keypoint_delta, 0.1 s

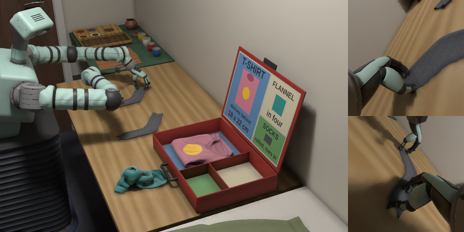R -318 1089 1962, 0 100 0, 90 0 43, 32, tips 13 17 104, 17 61 105, 3 62 105. L -193 1089 2128, 0 100 0, -99 0 17, 28, tips 12 -19 105, 18 -59 105, 3 -59 105. Base. Camera 1882, -1 51 86, 100 2 0

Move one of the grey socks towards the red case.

R500502500513500506487500494t501511498i500493499m500496499 L500502500505499500496499501t500499500i500500500m500500500
